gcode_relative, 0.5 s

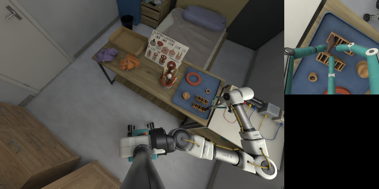R 247 -637 942, 0 0 -100, 57 82 0, 23, tips 0 -18 200, 16 9 199, -15 9 199. Base. Camera 74 -17 1827, 36 -3 -93, -10 -100 -1

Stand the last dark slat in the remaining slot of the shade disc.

G91 G1 X1.6 Y0.9 Z-18.1 A0.0 B0.0 C0.0 S14.1
M100 (thumb) 0.0 4.9 -2.0
M100 (index) -6.0 -4.1 -1.9
M100 (middle) 6.1 -4.0 -1.9
